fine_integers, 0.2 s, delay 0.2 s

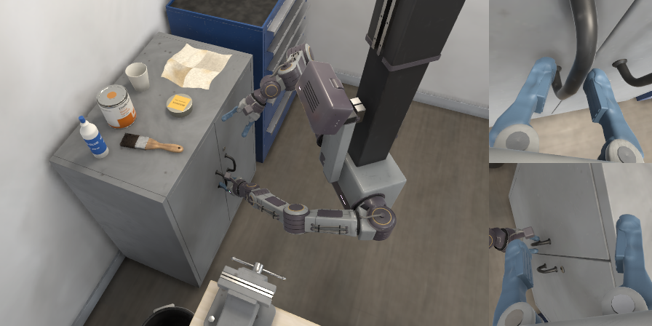R 393 -190 479, 74 11 -67, 62 -51 60, 72. L 446 -238 77, 44 -75 -49, -86 -51 0, 25. Camera 561 635 1464, -13 -56 -82, -96 28 -4
39344,-19003,47889,22399,13522,10778,7200,44626,-23754,7702,20359,-11667,11990,2482

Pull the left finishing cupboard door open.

39331,-19038,47882,25532,9580,11972,7200,44308,-23637,7288,20351,-11686,11893,25
